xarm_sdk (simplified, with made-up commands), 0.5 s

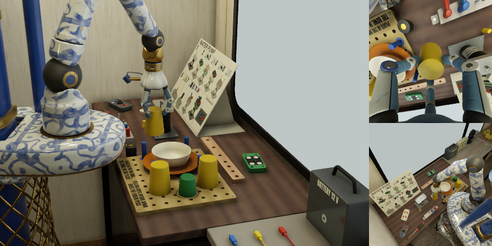R 302 228 142, 0 0 -100, 51 86 0, 49, tips 0 -32 146, 29 17 146, -28 16 146. Base. Camera 470 -1450 799, -3 92 -38, 100 4 0
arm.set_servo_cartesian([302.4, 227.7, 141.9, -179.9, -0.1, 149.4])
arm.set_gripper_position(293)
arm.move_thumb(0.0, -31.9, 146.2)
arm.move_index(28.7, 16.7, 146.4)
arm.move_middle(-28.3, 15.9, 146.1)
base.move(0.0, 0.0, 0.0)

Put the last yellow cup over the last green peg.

arm.set_servo_cartesian([339.8, 129.7, 184.5, -179.8, 0.1, 148.0])
arm.set_gripper_position(206)
arm.move_thumb(0.0, -23.7, 143.8)
arm.move_index(17.4, 10.1, 142.8)
arm.move_middle(-17.0, 9.9, 142.7)
base.move(-0.1, 0.1, 0.0)
